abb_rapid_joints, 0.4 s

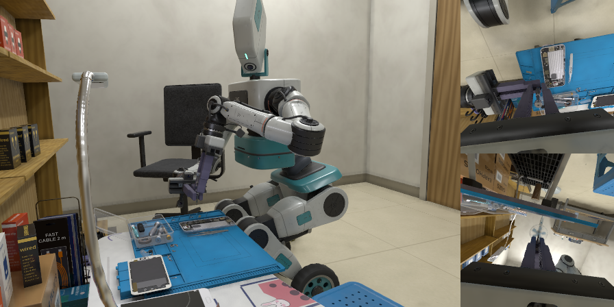R joints 28 0 -56 76 -70 36 -91, 393 269 80, 1 100 0, -99 0 -10, 9. L joints 46 66 -41 137 69 -98 59, 383 271 106, 29 -1 -96, 1 100 -1, 22. Torso joints 20. Camera 631 1286 373, -32 -93 -16, -94 33 -3
T_ROB_R: MoveAbsJ [28.4,0.4,-56.3,76.3,-70.3,36.0,-91.2], vmax, fine, tool0;
T_ROB_R: g_MoveTo 9.1;
T_ROB_L: MoveAbsJ [45.7,66.5,-41.0,136.9,69.2,-97.8,58.6], vmax, fine, tool0;
T_ROB_L: g_MoveTo 22.4;
Set_torso [20.4];

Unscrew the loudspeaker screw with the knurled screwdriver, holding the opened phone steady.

T_ROB_R: g_MoveTo 0.0;
T_ROB_L: MoveAbsJ [45.2,66.9,-41.0,137.7,69.1,-97.5,59.1], vmax, fine, tool0;
T_ROB_L: g_MoveTo 0.4;
